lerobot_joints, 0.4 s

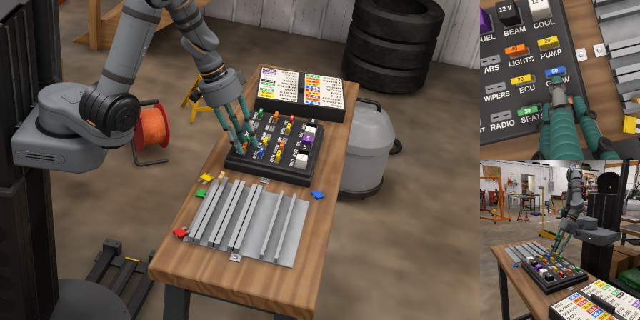R joints 36 -89 16 130 -65 37 71, 492 107 62, 48 -7 -87, 29 -93 23, 34. Torso joints 734. Base. Camera 499 -1274 927, -1 83 -55, 99 8 11
{"j1.pos": 35.7, "j2.pos": -89.1, "j3.pos": 16.4, "j4.pos": 129.5, "j5.pos": -64.6, "j6.pos": 36.6, "j7.pos": 71.1, "grip.pos": 27, "t1.pos": 733.8, "forward.pos": 0.0, "left.pos": 0.0, "turn_left.pos": 0.0}

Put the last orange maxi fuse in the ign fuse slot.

{"j1.pos": 35.8, "j2.pos": -89.5, "j3.pos": 16.0, "j4.pos": 129.9, "j5.pos": -64.6, "j6.pos": 36.8, "j7.pos": 71.4, "grip.pos": 39, "t1.pos": 733.0, "forward.pos": 0.0, "left.pos": 0.1, "turn_left.pos": 0.0}
